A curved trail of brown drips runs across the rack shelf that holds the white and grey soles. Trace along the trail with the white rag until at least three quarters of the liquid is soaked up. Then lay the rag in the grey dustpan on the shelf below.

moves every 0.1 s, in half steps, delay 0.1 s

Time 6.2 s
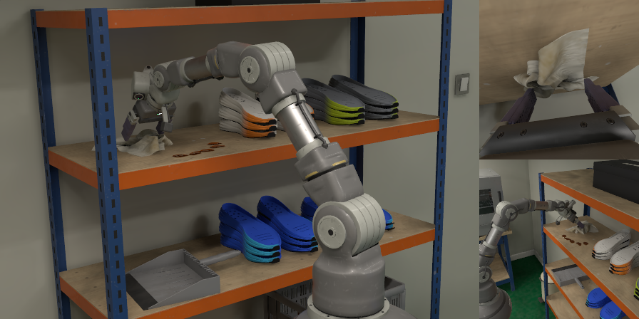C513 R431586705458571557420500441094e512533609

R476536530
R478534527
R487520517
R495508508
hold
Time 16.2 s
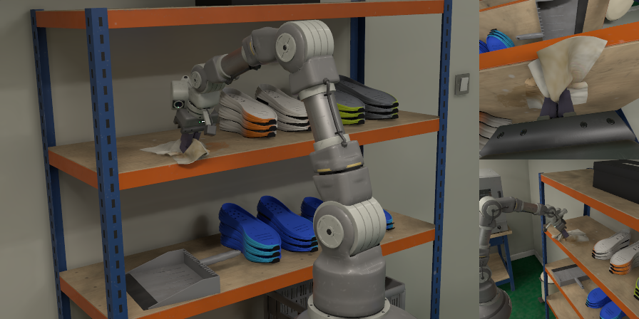C513 R461593685470585544418500443006e530522595

R460504471
R460506471
R464506473
R475506482
hold
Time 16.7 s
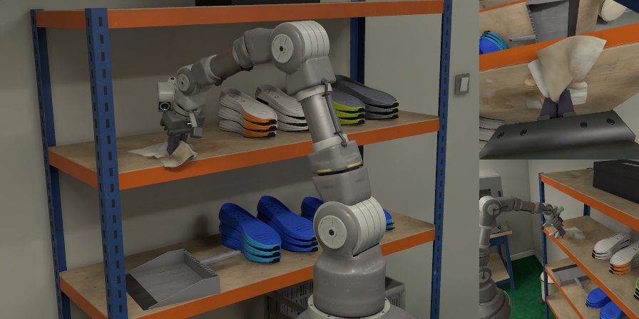C513 R453593679470585544418501443006e527522594

hold
R498500496
R505480488500500502500
R518454477502500502500
R543430459504500504500
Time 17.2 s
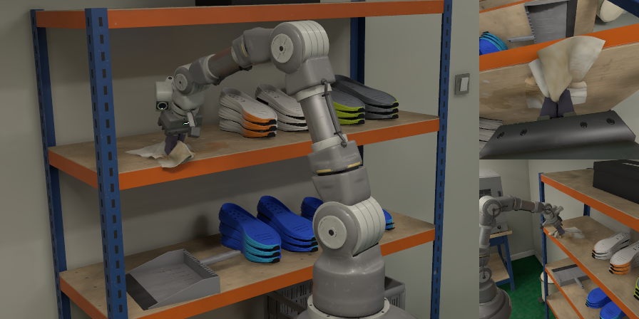C513 R453592678470585544418500443006e528522593

R566426442506498504500
R585442428506498504500
R596458420506500504500
R600472417506500504500
R600476419
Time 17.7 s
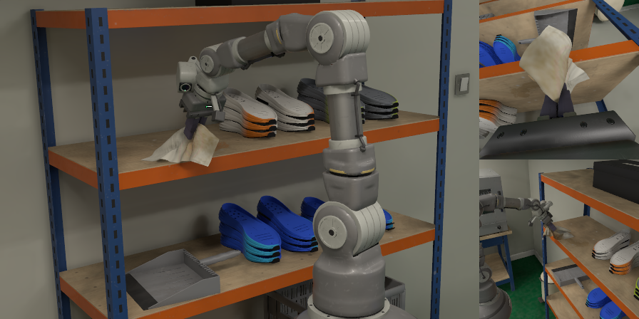C513 R469579664466581548418499443006e544517578

R589480428504500502500
R570484443
R543490465
hold
hold
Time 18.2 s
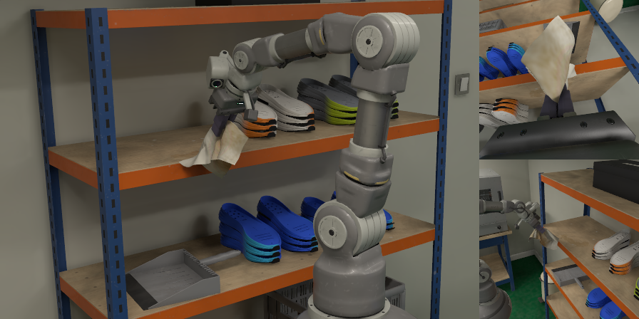C513 R485575650464579550418499443006e563518561

R500500502500500500500
hold
hold
R500500500
hold
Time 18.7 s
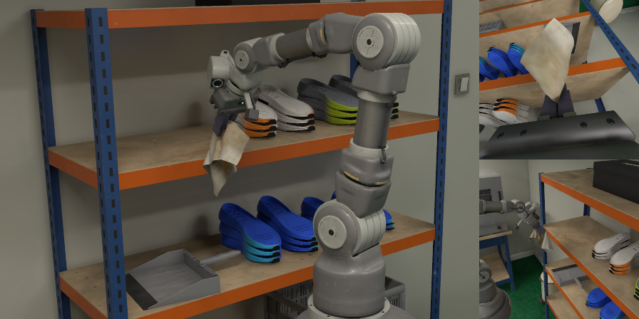C513 R485575651465579550418499443006e564519561

hold
hold
hold
R500506500e502506500
R500518500e502518500
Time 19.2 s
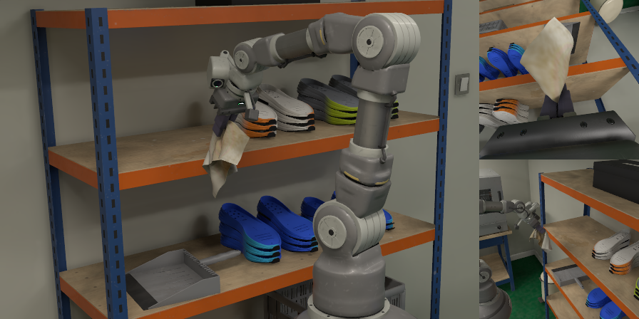C513 R485575651465579550418499443006e564519561

R500534500e502534500
R500546500e500546500
R500556500e500552500
R500564500e498552500
R500560500e500552500
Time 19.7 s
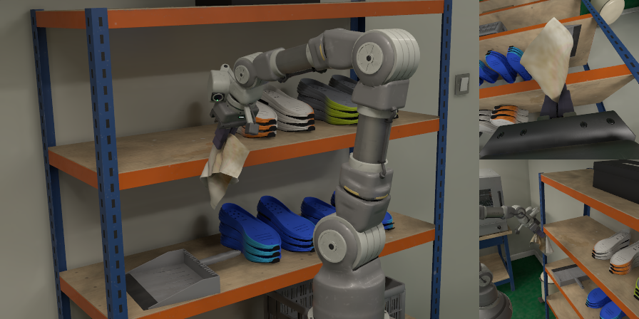C513 R485584651465579550418499443006e564526561

R500554498e500552500
R500548498e502552500
R500550500e500552500
R500552500e500552500
R500552500e500552500
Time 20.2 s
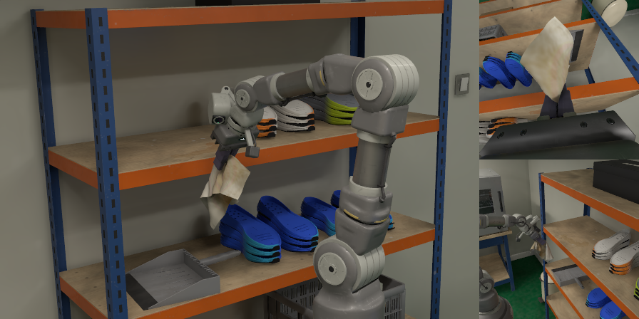C513 R485597651465579550418499443006e564537561

R500550500e500552500
R502548500e500552500
R500550500e500552500
R500550500e500552500
R500552500e500552500
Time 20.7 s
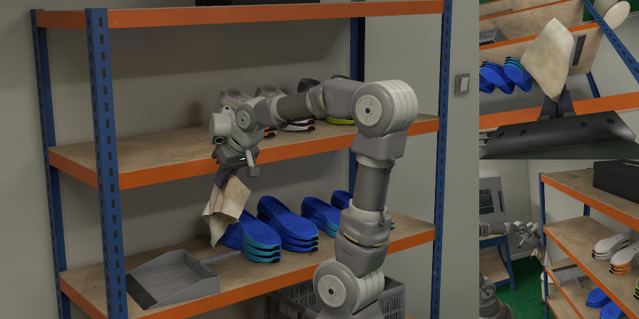C513 R485608651465579550418499443006e564549561

R500550500e500552500
R502548500e500552500
R500538500e502552498
R500526500e502540498
hold
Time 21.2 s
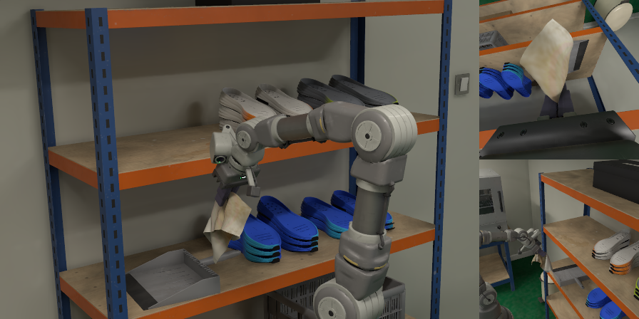C513 R485618651465579550418499443006e564560561

hold
hold
R500502500
hold
hold
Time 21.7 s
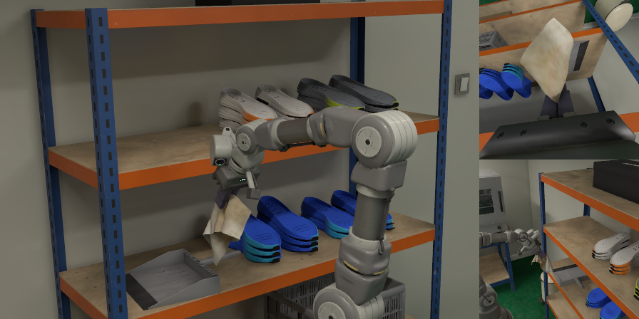C513 R485619651465579550418499443006e564563561

hold
hold
hold
R493526508
R487556519498500498500
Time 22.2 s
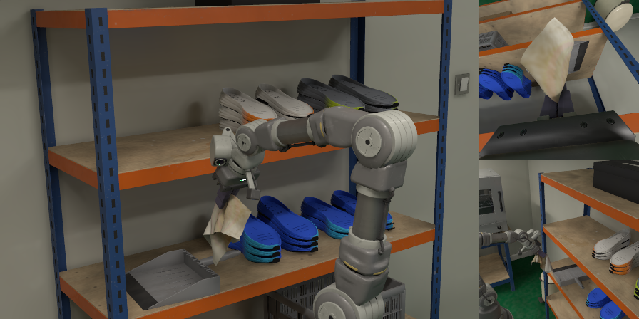C513 R485619651465579550418499443006e564563561

R478592531496500498500
R473608538496500498500
R471618540496500498500
R469622540496500496500
R469624540496500496500
